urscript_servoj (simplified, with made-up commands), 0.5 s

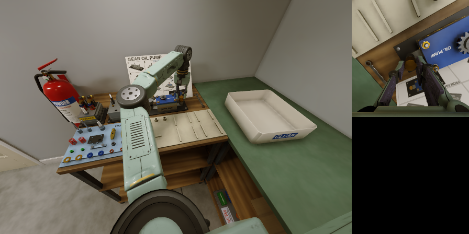R joints -9 100 85 60 83 100 160, 828 -233 84, 0 0 -100, 52 86 0, 29. Torso joints 598. Camera 234 -23 511, 68 -20 -70, -28 -96 0
servoj([-0.1618, 1.7529, 1.4798, 1.0412, 1.4566, 1.7407, 2.7872])
rq_move(194)
set_torso([0.598])

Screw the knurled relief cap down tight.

servoj([-0.1637, 1.7581, 1.4885, 1.0443, 1.4473, 1.7351, 2.4966])
rq_move(185)
